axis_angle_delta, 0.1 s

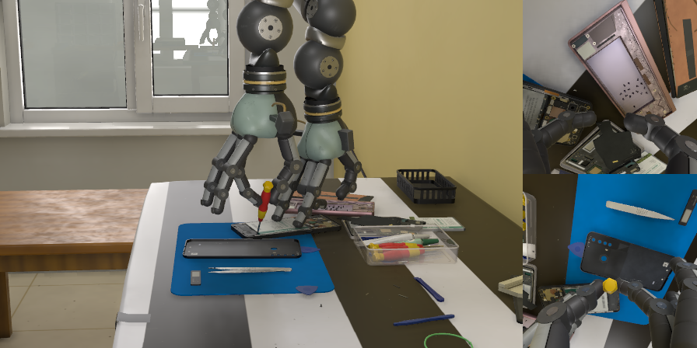R 372 -10 781, 0 0 -100, -95 -33 0, 7, tips 0 -14 145, 23 78 145, 0 11 146, -23 78 146. L 493 149 724, 13 11 -99, 76 63 17, 29, tips 0 25 129, 23 -102 129, 0 -22 131, -23 -102 130. Base. Camera 307 -1061 1051, 6 97 -22, 100 -6 0

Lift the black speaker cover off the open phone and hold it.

right position: 0.4 -1.2 -1.2; rotation: -0.99 -0.07 -0.13 0.1; gripper: 0.0; thumb: 0.0 0.6 -0.2; index: 0.0 0.0 -0.1; middle: 0.0 -1.1 -0.4; ring: 0.0 0.1 -0.1
left position: 0.0 0.1 -0.3; rotation: 0.70 -0.71 0.03 1.3; gripper: 2.9; thumb: 0.0 0.1 0.0; index: 0.0 0.2 0.2; middle: 0.0 0.0 0.0; ring: 0.0 0.0 -0.1
